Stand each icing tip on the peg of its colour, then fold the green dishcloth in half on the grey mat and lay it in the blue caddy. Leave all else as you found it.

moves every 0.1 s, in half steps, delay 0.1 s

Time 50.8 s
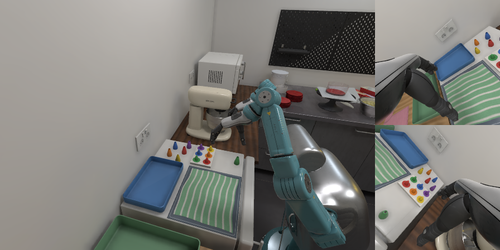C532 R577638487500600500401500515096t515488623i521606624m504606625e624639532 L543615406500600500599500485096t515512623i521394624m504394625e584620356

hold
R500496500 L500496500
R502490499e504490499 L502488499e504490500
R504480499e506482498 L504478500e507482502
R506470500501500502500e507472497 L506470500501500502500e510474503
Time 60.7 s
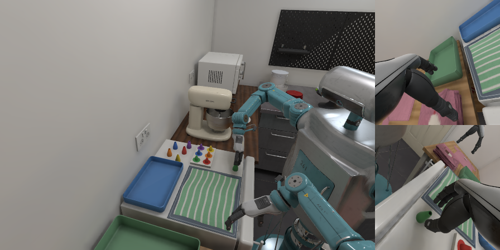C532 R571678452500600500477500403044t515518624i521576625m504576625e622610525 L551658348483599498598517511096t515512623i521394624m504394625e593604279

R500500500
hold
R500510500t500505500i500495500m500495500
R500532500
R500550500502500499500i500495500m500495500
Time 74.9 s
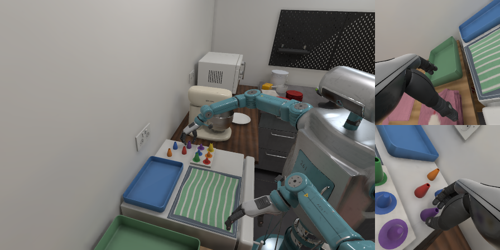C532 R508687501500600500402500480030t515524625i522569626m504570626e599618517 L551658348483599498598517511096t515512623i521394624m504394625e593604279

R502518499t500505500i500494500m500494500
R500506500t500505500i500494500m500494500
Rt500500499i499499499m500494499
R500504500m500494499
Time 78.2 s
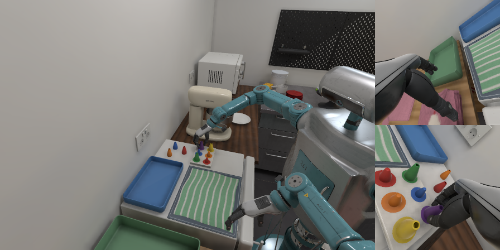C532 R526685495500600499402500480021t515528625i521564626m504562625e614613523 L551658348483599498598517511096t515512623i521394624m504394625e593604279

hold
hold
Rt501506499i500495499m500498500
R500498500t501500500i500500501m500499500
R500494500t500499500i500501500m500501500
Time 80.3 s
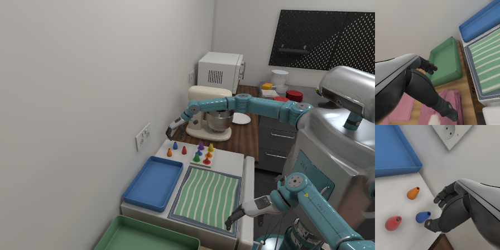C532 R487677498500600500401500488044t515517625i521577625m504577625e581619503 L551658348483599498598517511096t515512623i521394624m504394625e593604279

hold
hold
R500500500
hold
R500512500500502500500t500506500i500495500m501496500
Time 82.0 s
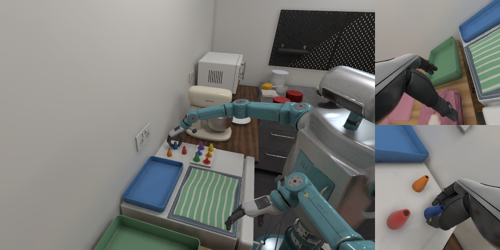C532 R486690499500600500401500489024t515526624i521566626m504563626e580625500 L551658348483599498598517511096t515512623i521394624m504394625e593604279

R500500500t501512498i500492498m500499498e498492501
R500484500t500509498i499495499
R500466500i499495499
R500440500
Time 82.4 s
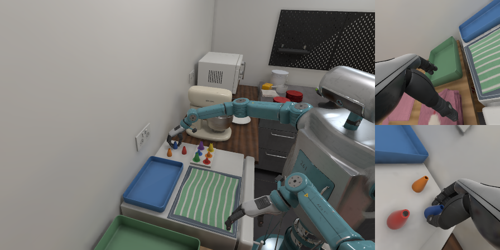C532 R486686499500600500401500489022t515528624i521566626m504564625e580623501 L551658348483599498598517511096t515512623i521394624m504394625e593604279

R506424498i500494498
R530424484
R561438469
R586464457
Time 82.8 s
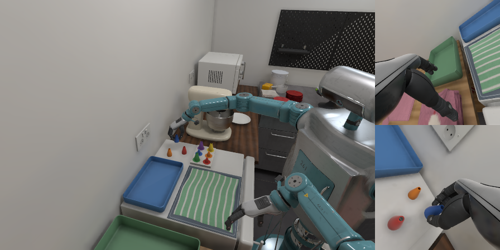C532 R492672495500600501401500489022t515528624i521566625m504564625e587616509 L551658348483599498598517511096t515512623i521394624m504394625e594604279

R598486453t501509498i499493498
R595498451t501510498i499492498m500497499
R588502454
R575504461
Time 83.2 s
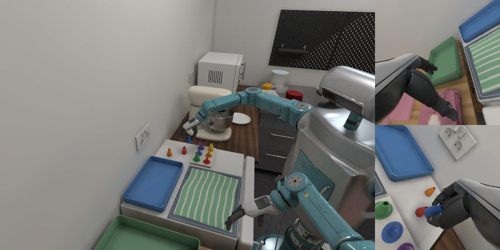C532 R511670486499600501401499489021t515528624i521565625m504564625e602613519 L551658348483599498598517511096t515512623i521394624m504394625e594604279

R563508468t501511497
R545514477
R529522485
R514516492
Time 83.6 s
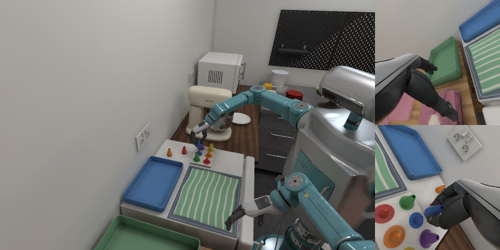C532 R521673481499600500401500489021t515529624i521565625m504564625e607613521 L551658348483599498598517511096t515512623i521394624m504394625e594604279

hold
hold
hold
R500520500
R501536502499500498500
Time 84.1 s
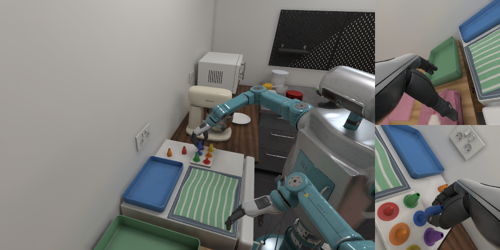C532 R522674481500600500401500489021t515529624i521565625m504564625e608613521 L551658348483599498598517511096t515512623i521394624m504394625e593604279

R501544502
R500540500
R500534500
R500526500
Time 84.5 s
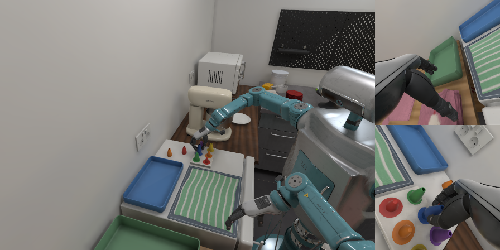C532 R522682481501600500401501489021t515529624i521565625m504564625e606615520 L551658348483599498598517511096t515512623i521394624m504394625e593604279

R500518500
R500510500
R500504500e498492501
hold
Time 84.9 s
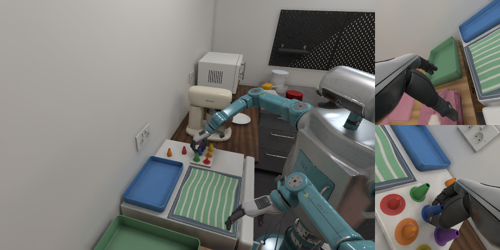C532 R522686481501600500401501489021t515529624i521565625m504564625e606616520 L551658348483599498598517511096t515512623i521394624m504394625e593604279

R500500500
hold
hold
Rt500505499i500496499m500498500
R500498500t500499500i500499500m500499500
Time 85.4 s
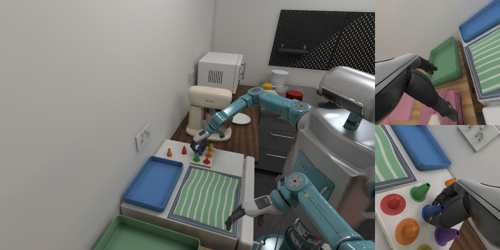C532 R522686481501600500401501489021t515528624i521566625m504564625e605615520 L551658348483599498598517511096t515512623i521394624m504394625e593604279

R500494500i500501500m500501500
R500490500t500499500i500502500m500502500
R500478500t500499500i500503500m500503500
R498460501t500497500i500503500m500503500
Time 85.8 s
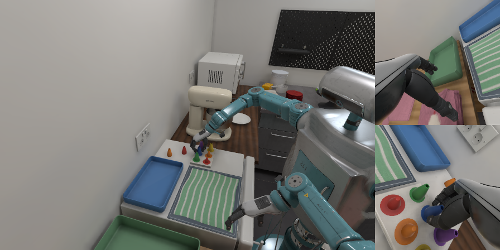C532 R522683481501600500401501489025t515527624i521568625m503566625e606615520 L551658348483599498598517511096t515512623i521394624m504394625e593604279

R491438499t500492500i500508500m500509500
R477428500t500491500m500509500
R441444501
R404470502i500502500
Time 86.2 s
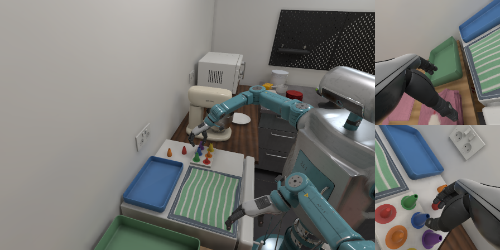C532 R517671481501600500401501489042t514518624i521575626m503575625e603613519 L551658348483599498598517511096t515512623i521394624m504394625e593604279

R385492501
R383504501501500502500m501501500
R390506503
R401510503e423508431
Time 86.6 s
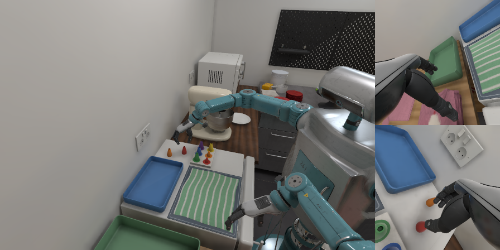C532 R493670481501600500401501488044t515517624i521576626m504576625e585616508 L551658348483599498598517511096t515512623i521394624m504394625e593604279

R417518501
R434526501
R460536502
R479536501
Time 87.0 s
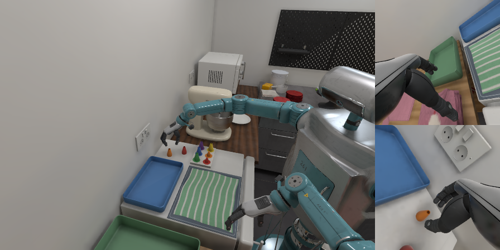C532 R479675481501600499401501488044t515517624i521576626m504576625e574618495 L551658348483599498598517511096t515512623i521394624m504394625e593604279

R493524503
hold
R499502503 L500500500
hold
hold
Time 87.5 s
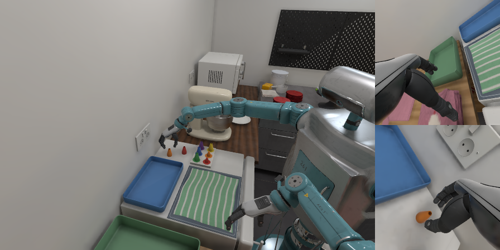C532 R478678482500600500401500489044t515517624i521576626m504576625e573620493 L551658348483599498598517511096t515512623i521394624m504394625e593604279

R499522498t501505500i500495500m500495500
R499546498
R499554498t500505500i500495500m500495500
R499546498t500504500i500494500m500495500
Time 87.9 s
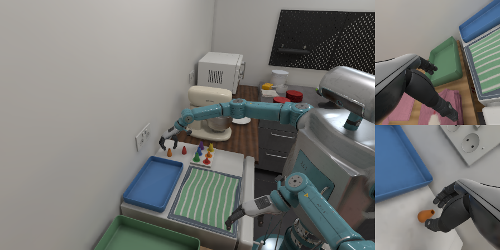C532 R478684481500600500401500489036t515521624i521572626m504572625e572623491 L551658348483599498598517511096t515512623i521394624m504394625e593604279

R500532500t500504500i500494500m500495500
R500518500t500504500i500494500m500495500
R498506501t500504500i500494500m500495500
Rt500504500i500494500m500495500
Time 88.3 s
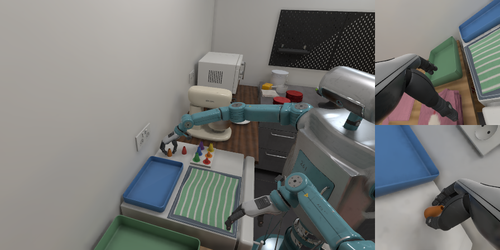C532 R478690481500600500401500489026t515525624i521565626m504566625e572626489 L551658348483599498598517511096t515512623i521394624m504394625e593604279

Rt500499500i500499500m500495500
Rm500495500
Rt500505499i500495499m500500499
Rt501511498i499493498m500500499
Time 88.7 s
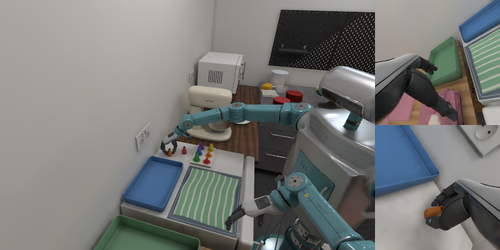C532 R478690481500600500401500489025t515523625i521564626m504562626e572626489 L551658348483599498598517511096t515512623i521394624m504394625e593604279

Rt501512498
Rt501510498m500498499
R501498502i500493498
R501484502
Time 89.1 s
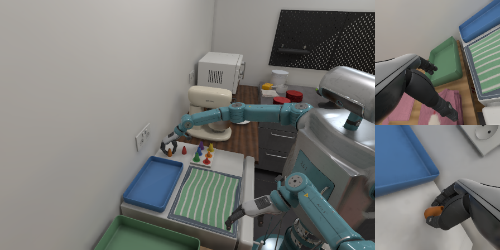C532 R478690481500600500401500489023t515526625i521563626m504563625e572626489 L551658348483599498598517511096t515512623i521394624m504394625e593604279

R500462500
R501434497498498501500t501510498
R510418498498494501500i499492498e515456533
R542424497500490500500
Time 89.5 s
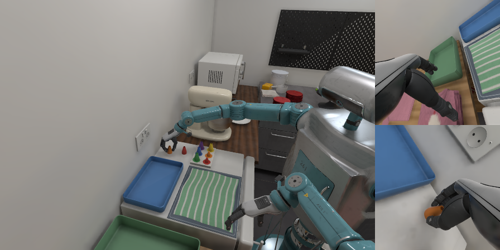C532 R478683481500600500401500488022t515526625i522563626m504563625e573623492 L551658348483599498598517511096t515512623i521394624m504394625e593604279

R579444494500488500500
R608472491500486500500t501511497m500497499
R621490491499484498500t501512497i500491497
R626500489499484498500
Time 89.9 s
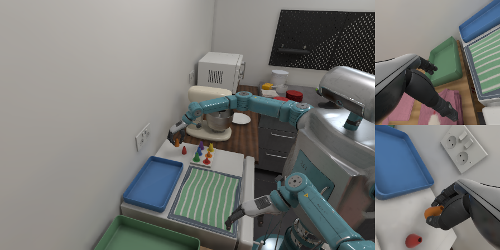C532 R495670480499600500402499479022t515526624i521563626m504563625e590615511 L551658348483599498598517511096t515512623i521394624m504394625e593604279

R626502489499486498500
R617502488499486498500
R607502490499488498500
R593502491499488498500
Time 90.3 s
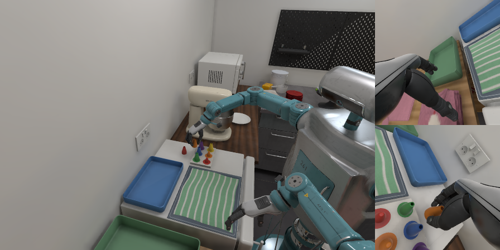C532 R518670478499600501404499470022t514526624i522562626m504563625e604613520 L551658348483599498598517511096t515512623i521394624m504394625e593604279

R578506492497490497500
R558514495
R539522496499496498500
R521518499
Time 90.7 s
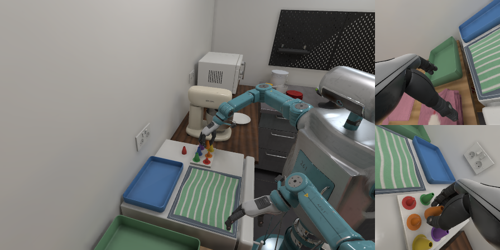C532 R535672477499600500407499464022t514526624i522562626m504563625e618610525 L551658348483599498598517511096t515512623i521394624m504394625e593604279

Rt503512497
hold
hold
R497518499
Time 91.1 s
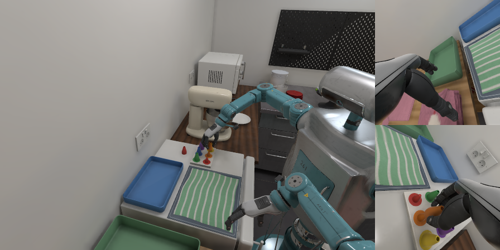C532 R537674477500600500407500463022t515526624i522562626m504563625e619610525 L551658348483599498598517511096t515512623i521394624m504394625e593604279

R497534499
R498542501
R500538500
R499532498
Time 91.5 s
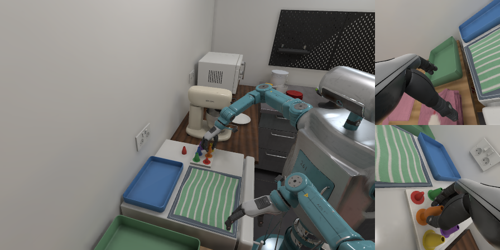C532 R536680477500600500407500463022t515526624i522563626m504563625e617612524 L551658348483599498598517511096t515512623i521394624m504394625e593604279

R500526500
R500516500
R500510500
hold
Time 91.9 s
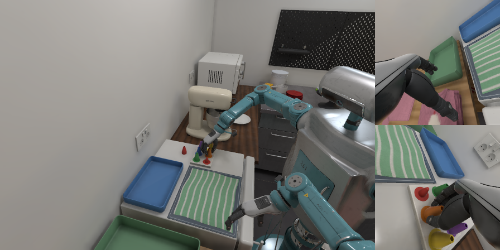C532 R536685476500600500407500463022t515526624i522563626m504563625e616613524 L551658348483599498598517511096t515512623i521394624m504394625e593604279

R500502500
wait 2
R500498500t501506499i499495499m500499500
Rt500501500i500499500m500499500
R500494500t500499500i500501500m500501500
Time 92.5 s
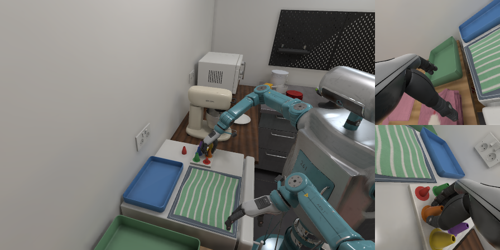C532 R536685476500600500407500463023t515526624i522563626m504563625e615613524 L551658348483599498598517511096t515512623i521394624m504394625e593604279

R500490500t500498500i500501500m500502500
R500478500t500498500i500502500m500503500
R498466501t500498500i500503500m500503500
R494446502t500493500i500511500m500509500
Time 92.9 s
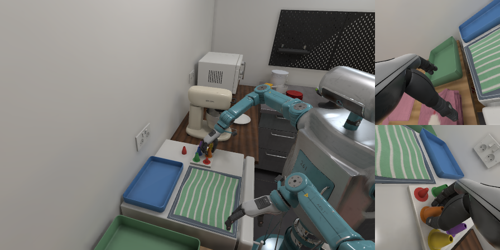C532 R536682476500600500407500463027t515523625i522565626m504566625e617612524 L551658348483599498598517511096t515512623i521394624m504394625e593604279

R485434506t500493500i500511499m500510500
R454444513t500495500
R421466523t500499500
R402488528i499501500e430508477
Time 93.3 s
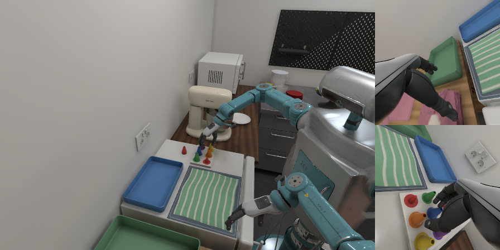C532 R530671478500600500407500463044t515517625i522576625m504575625e612612523 L551658348483599498598517511096t515512623i521394624m504394625e593604279

R400500529
R408504528
R420512526
R433520521
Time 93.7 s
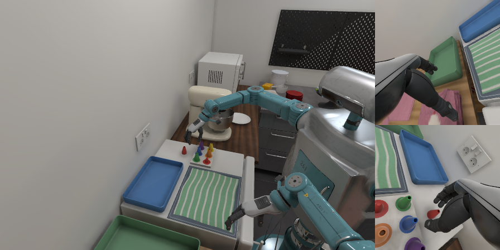C532 R510670484500600499407500463044t515517625i521576625m504576625e598614517 L551658348483599498598517511096t515512623i521394624m504394625e593604279

R448528515503500501500
R467534510
R485534506
R495522504
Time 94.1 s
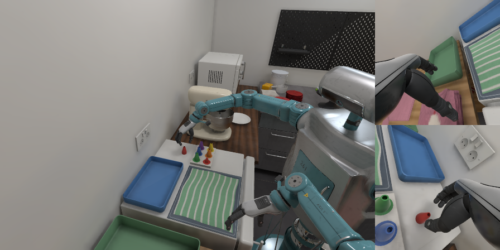C532 R501676487500600500407501463044t515517625i521576625m504576625e591617512 L551658348483599498598517511096t515512623i521394624m504394625e593604279

R499508503500500500500
R500500500
hold
hold
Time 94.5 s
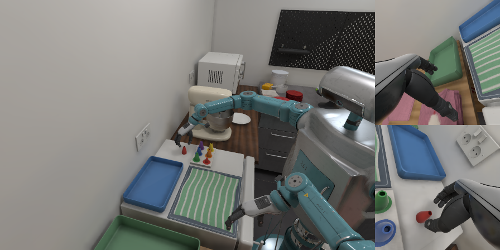C532 R500678487500600500407500463044t515517625i521576625m504576625e591618512 L551658348483599498598517511096t515512623i521394624m504394625e593604279

R500522500t500506500i500495500m500495500
R500544500
R500554500i500495500m500495500
R500546500t500505500i500495500m500495500
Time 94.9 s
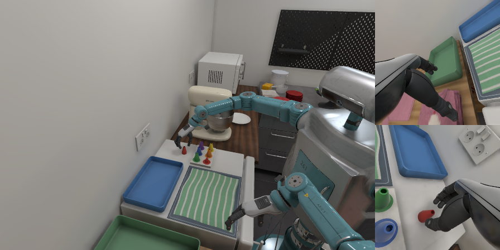C532 R500684487500600500407501463035t515522625i521572625m504572625e590620511 L551658348483599498598517511096t515512623i521394624m504394625e593604279

R500532500t500505500i500495500m500495500
R500518500i500495500m500495500
Rt500505500i500495500m500495500
R500502500t500502500i500499500m500495500
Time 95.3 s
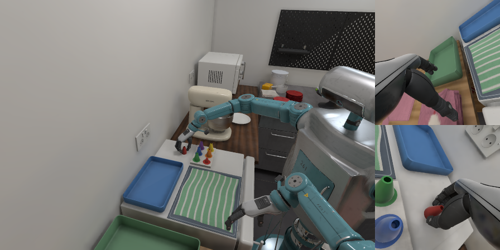C532 R500690487500600500407500463025t515527625i521567625m504566625e590622510 L551658348483599498598517511096t515512623i521394624m504394625e593604279

Ri500499500m500499500
Rt501505498i500497499m500499499
Rt501510497i500494498m500498498
Rt501508498m500498499
Ri500495499
R500492500t500508498m500498499
R500476500m500497499
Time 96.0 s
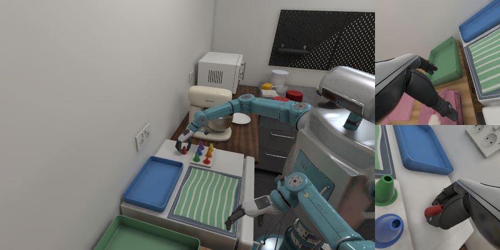C532 R500690487500600500407500463022t515528624i521566625m504565625e590622510 L551658348483599498598517511096t515512623i521394624m504394625e593604279

R500452500i500494499e505474509
R500430500t501508498
R515422488
R541428467i499494498
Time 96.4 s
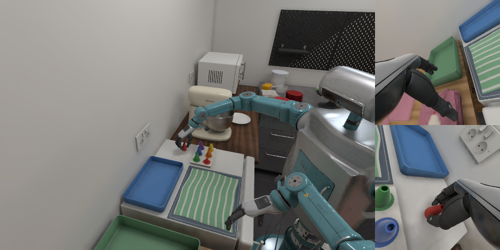C532 R501679487500600500407500463022t515528624i522565626m504564625e592616513 L551658348483599498598517511096t515512623i521394624m504394625e593604279

R567448451t501509498
R583476437498500501500t501510498i499493498
R586496433
R579502438
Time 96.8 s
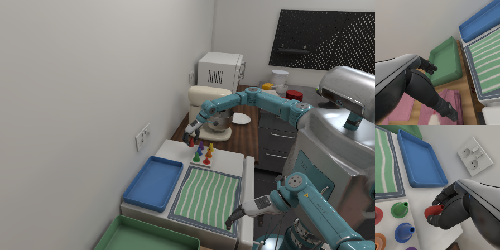C532 R515670476499600500407499463022t515528624i521565625m504564625e602613519 L551658348483599498598517511096t515512623i521394624m504394625e593604279

R569502446500500500500
R561504451
R548510463
R533518475
